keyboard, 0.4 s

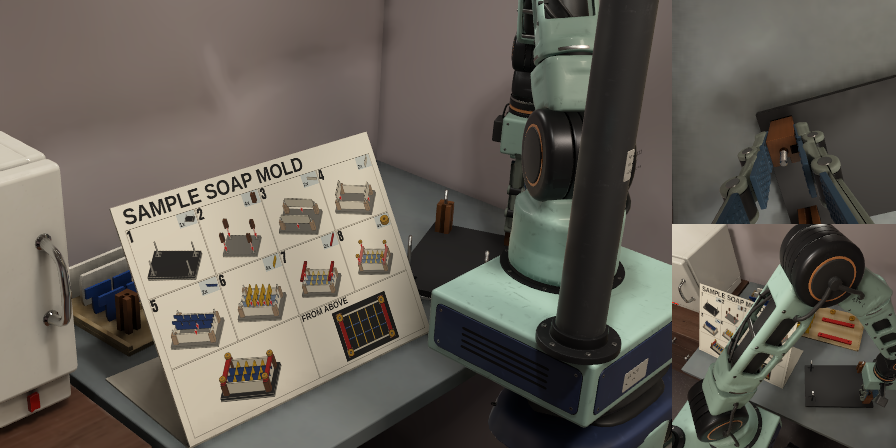R 318 728 1563, -1 100 0, -38 0 -92, 23. Base. Camera 796, 1 43 90, 100 -3 0

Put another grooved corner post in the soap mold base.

> r3 x11
